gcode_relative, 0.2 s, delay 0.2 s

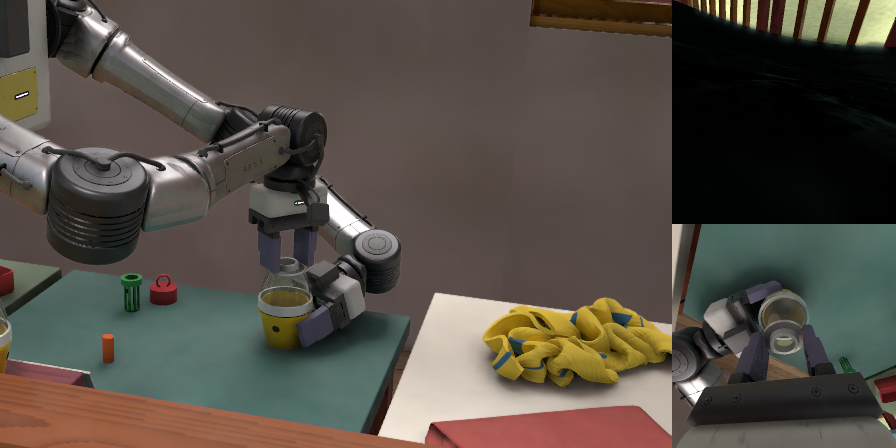R 522 -13 128, 0 0 -100, -67 -75 0, 43. L 526 -6 28, -55 -77 -33, 81 -58 0, 68. Base. Camera 866 -1263 616, -21 93 -32, 97 23 5

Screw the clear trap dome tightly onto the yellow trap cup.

T1 G91 G1 X-0.1 Y-0.7 Z-0.2 A0.0 B0.0 C22.7 S43.3
T2 G91 G1 X0.0 Y0.0 Z0.0 A0.0 B0.0 C0.0 S66.0
